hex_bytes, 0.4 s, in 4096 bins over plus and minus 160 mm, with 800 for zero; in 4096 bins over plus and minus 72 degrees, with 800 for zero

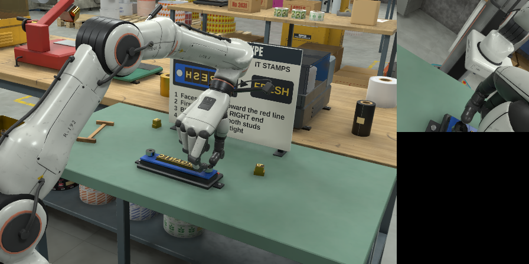R 43 513 1038, 1 100 0, -59 1 -81, 7, tips 26 46 154, 26 86 156, 9 64 89, -14 60 80, -31 59 73. Base. Camera 553, 2 37 93, 100 -4 0

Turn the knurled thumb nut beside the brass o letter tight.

8067D97F17FF803C20FFF8037F18097FA80F801800800800800800800800800800800800800
